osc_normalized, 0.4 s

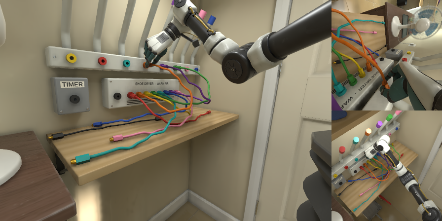R 614 -513 1033, 65 -34 -68, 21 94 -26, 8, tips 19 31 123, 16 65 126, 6 45 63, -10 43 56, -22 41 51. Base. Camera 258 113 979, 39 -90 -20, -91 -41 3

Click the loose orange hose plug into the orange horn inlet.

[-0.232, 0.289, 0.098, 0.221, 0.085, -0.212, 0.81, -0.007, -0.008, 0.004, 0.000, 0.000, 0.000, 0.000, -0.003, 0.019, 0.002, -0.003, 0.014, 0.002, -0.006, 0.006, 0.000, 0.000, 0.000]
